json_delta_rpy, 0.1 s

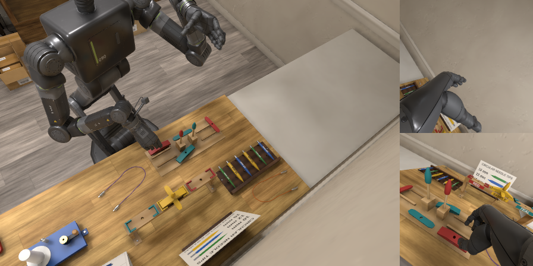R 392 -88 88, 13 27 -95, 99 -15 9, 20, tips 15 22 124, 15 72 125, 6 44 74, -10 40 66, -21 39 60. L 442 100 590, 51 -86 1, -86 -51 4, 96, tips 15 12 123, 21 -106 124, 4 -106 125, -13 -107 122, -28 -104 102. Base. Camera 801 -465 1142, -24 45 -86, 78 61 10

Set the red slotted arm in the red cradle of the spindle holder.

{"right": {"position": {"x": -1.0, "y": 4.0, "z": -6.5}, "rotation": {"roll": 3.0, "pitch": 1.1, "yaw": -1.6}, "grip": 0.22}}
